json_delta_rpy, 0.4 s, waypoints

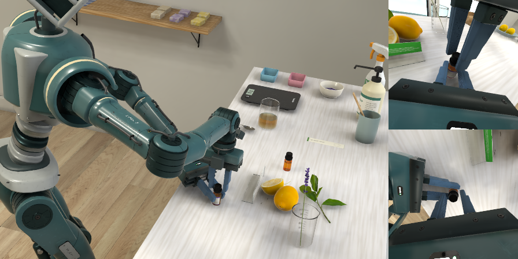R 404 -361 63, 0 0 -100, 64 -77 0, 33. L 402 -360 27, 16 -94 -31, -99 -17 0, 23. Camera -399 -1580 994, 44 77 -46, 88 -46 8

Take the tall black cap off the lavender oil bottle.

{"right": {"position": {"x": 0.0, "y": 0.0, "z": 0.2}, "grip": 0.00}, "left": {"position": {"x": 0.0, "y": -0.1, "z": -0.1}, "rotation": {"roll": -0.7, "pitch": 0.1, "yaw": 0.2}, "grip": 0.00}}
